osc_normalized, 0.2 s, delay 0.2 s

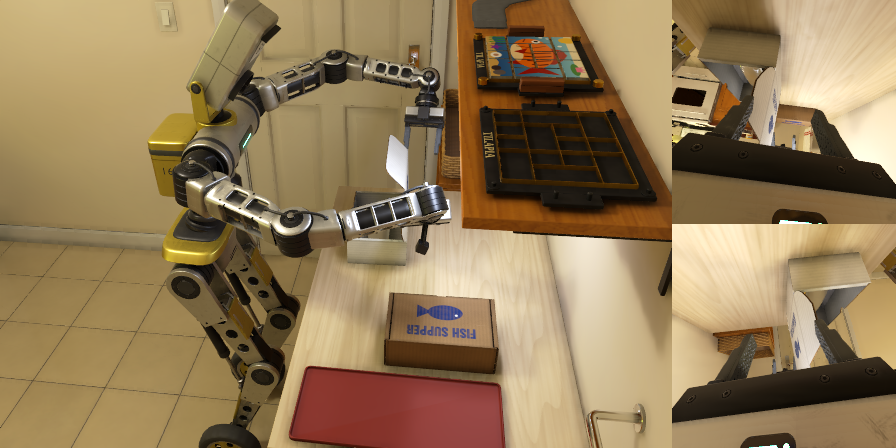R 566 -133 190, -11 69 -72, -98 -19 -4, 77. L 551 231 190, -6 -70 -72, 99 -12 4, 76. Base. Camera 588 -1382 1060, -15 80 -57, 99 15 -4

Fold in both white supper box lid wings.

[-0.106, 0.063, -0.003, 0.000, 0.000, 0.000, -0.39, -0.094, -0.070, -0.009, 0.000, 0.000, 0.000, -0.38, 0.000, 0.000, 0.000]
